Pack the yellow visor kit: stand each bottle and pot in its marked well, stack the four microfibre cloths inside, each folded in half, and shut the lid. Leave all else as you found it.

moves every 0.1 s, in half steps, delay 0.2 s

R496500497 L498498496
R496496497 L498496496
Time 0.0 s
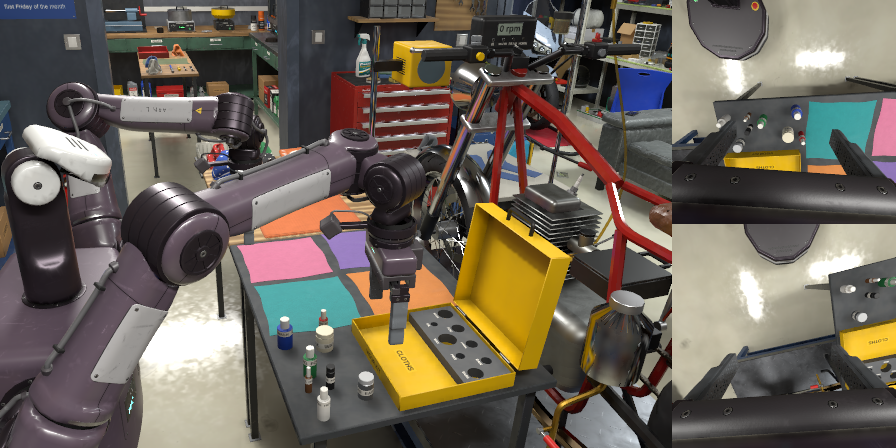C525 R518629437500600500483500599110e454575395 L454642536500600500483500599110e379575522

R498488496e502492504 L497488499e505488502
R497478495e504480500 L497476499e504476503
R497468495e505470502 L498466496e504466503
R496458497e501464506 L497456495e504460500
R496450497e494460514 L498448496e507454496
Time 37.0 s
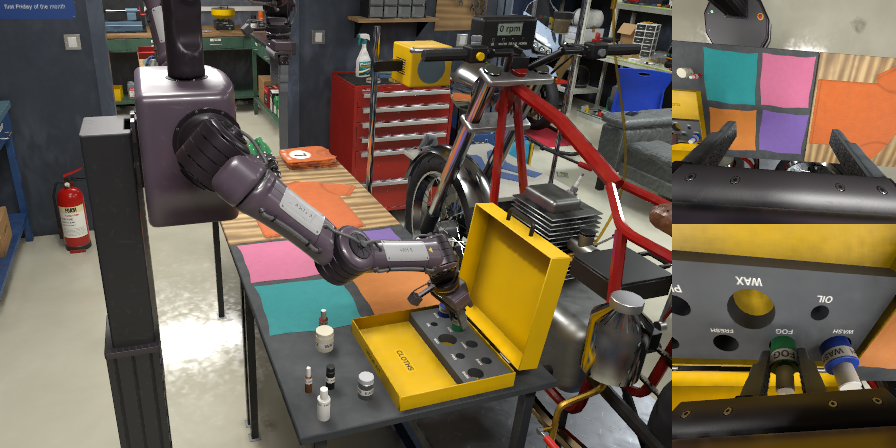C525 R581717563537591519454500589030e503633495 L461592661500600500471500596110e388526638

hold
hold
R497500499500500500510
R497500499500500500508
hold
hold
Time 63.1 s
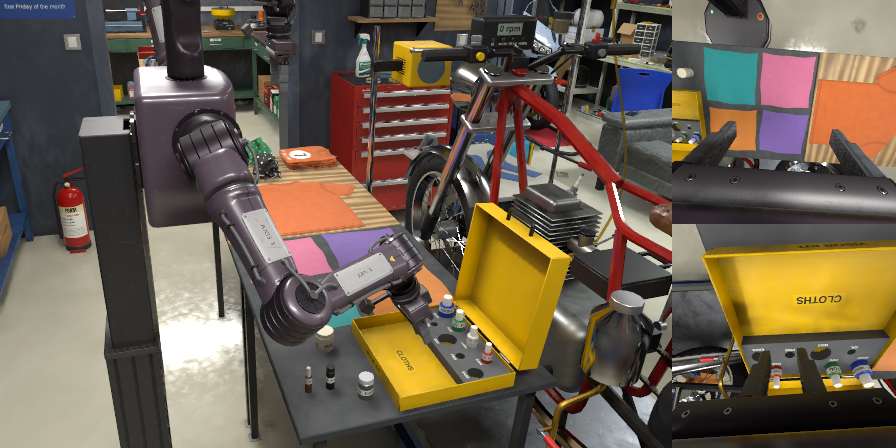C525 R549699522539591515464500593030e483632447 L461592661500600500471500596110e389525638

R411502482
R409502482
R409500482502498499500
R409500482
R407502483
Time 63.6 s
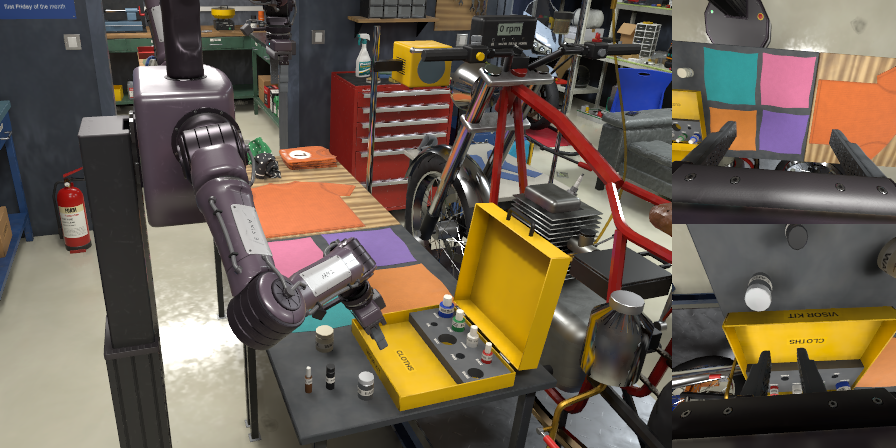C525 R524699518539591515464500593030e474624433 L461592661500600500471500596110e389525638

R407502483
R410502484500498500500
R414508487
R422520485
R445538486
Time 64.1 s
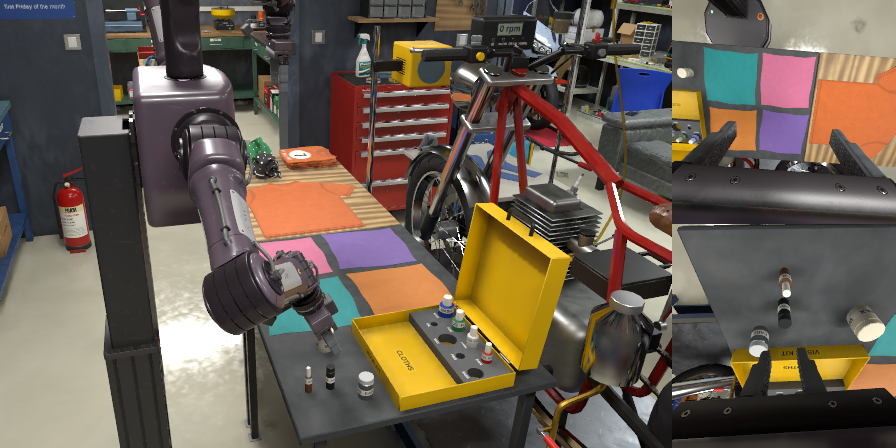C525 R499700513539591516462500593030e467611424 L461592661500600500471500596110e389525638

R471552493
R489556497
R497552499
R500542500
R500532500e503518510
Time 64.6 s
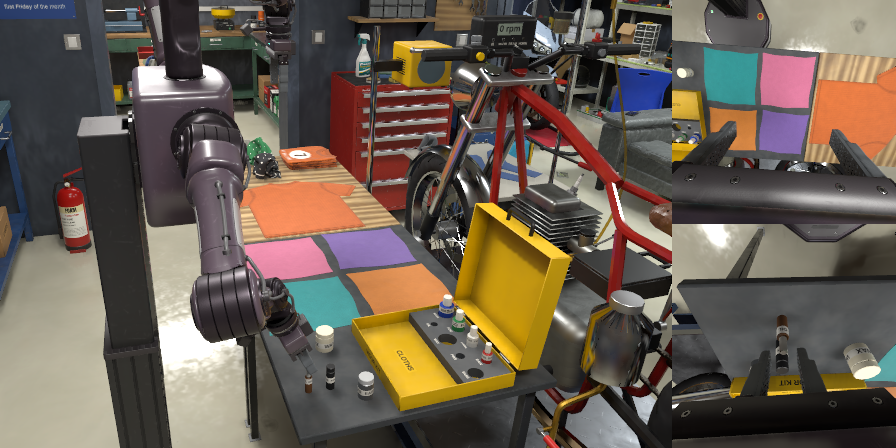C525 R488712511539591516462500593030e462616425 L461592661500600500471500596110e389525638

R497524499
R499516498
R497508499
hold
hold
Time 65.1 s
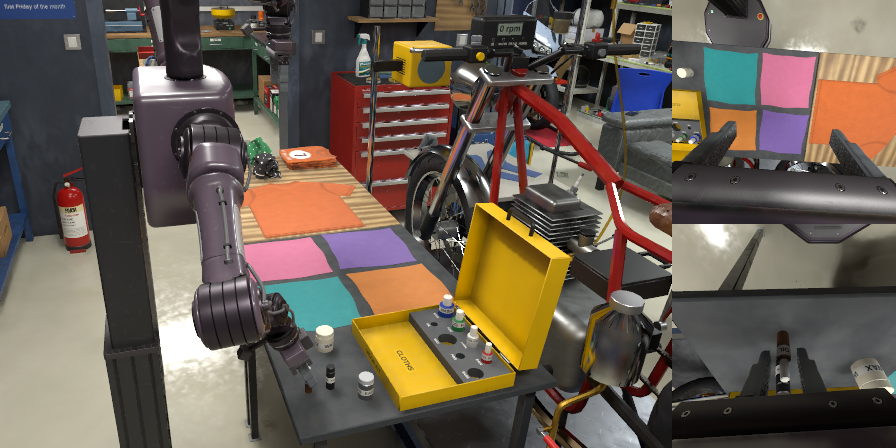C525 R488720511539590516462500593030e461621427 L461592661500600500471500596110e389525638

hold
R499500498500500500492
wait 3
R497498499500500500492
hold
R499498498500500500493
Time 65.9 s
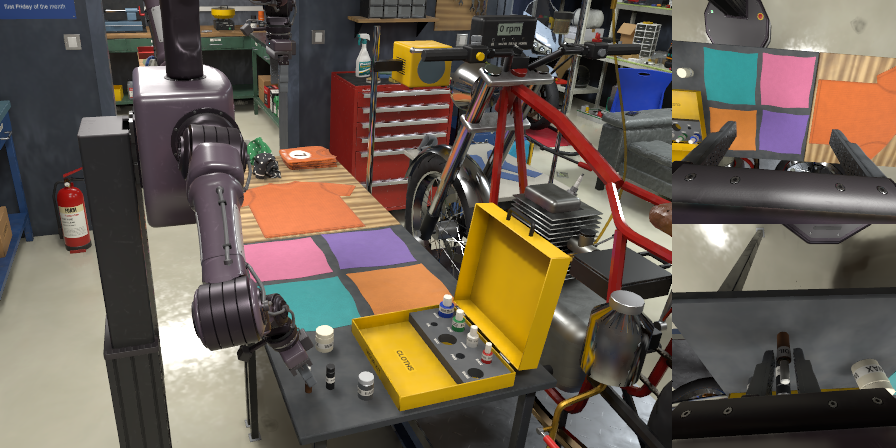C525 R488720511539591516462500593022e461621427 L461592661500600500471500596110e389525638

hold
R498500501
R498500501
R497500499500500500494
hold
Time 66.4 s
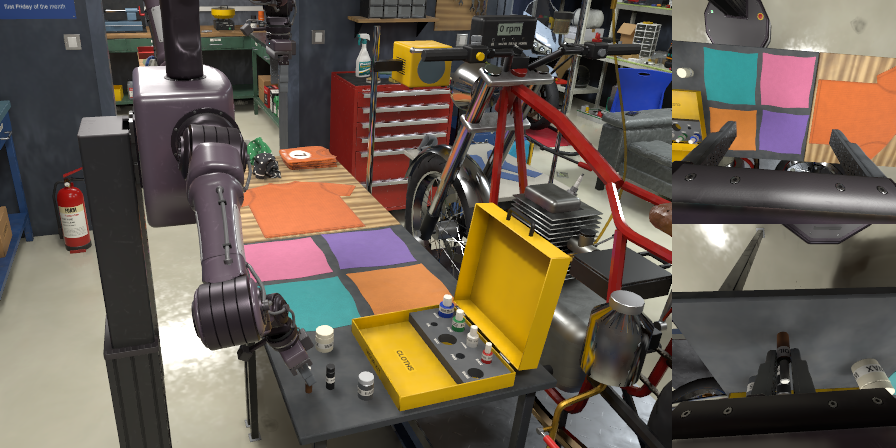C525 R488720511539591516462500593015e461621427 L461592661500600500471500596110e389525638

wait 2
R499488498
R499474498
R500460500
R500448500
R504432503
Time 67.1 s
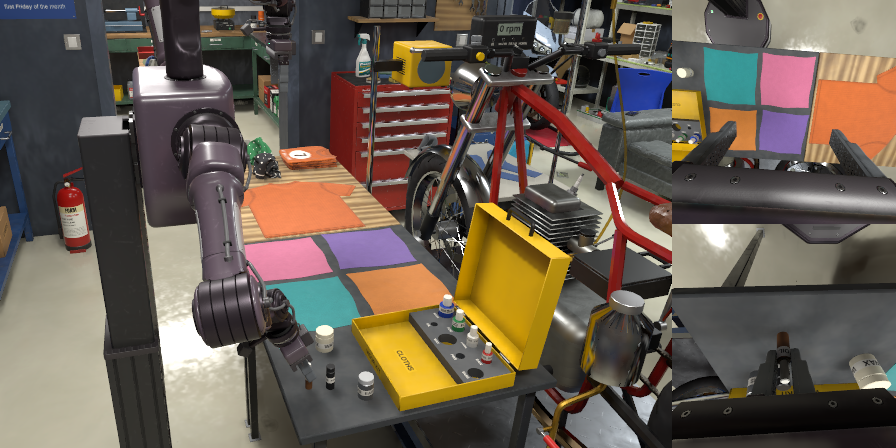C525 R488716511539591516462500593015e462620426 L461592661500600500471500596110e389525638

R511424508
R530442523
R549464537
R561480547
R568492548500500500500
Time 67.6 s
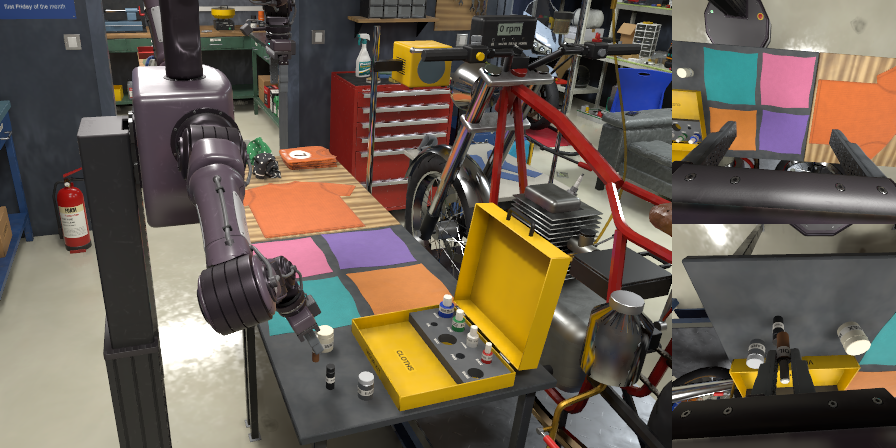C525 R494700514539591516462500593015e465611423 L461592661500600500471500596110e389525638

R574500549
R573500552e506596571
R571500553
R571500553
R573500552
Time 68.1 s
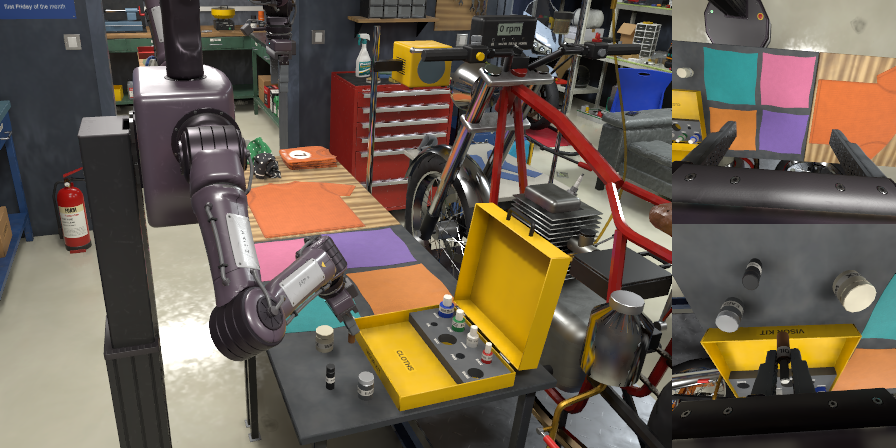C525 R512698527539590516463499593015e466632436 L461592661500600500471500596110e389525638

R573500552
R573498552
R573498552e551514570
R573498552
R573498552
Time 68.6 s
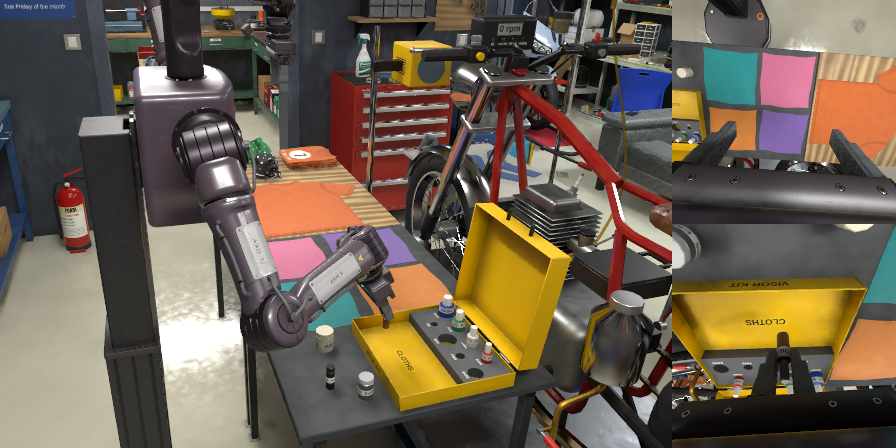C525 R535698544539591516462500593015e474647459 L461592661500600500471500596110e389525638

R573498552
R572498550
R565498545
R557502540
R548512531
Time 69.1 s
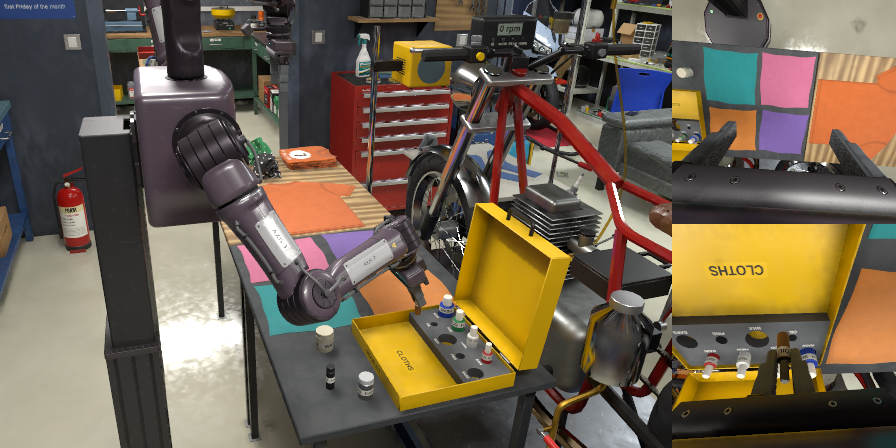C525 R554698558539591516462500593015e487646477 L461592661500600500471500596110e389525638

R537522523
R524528515
R512530505
R504528500
R502520499
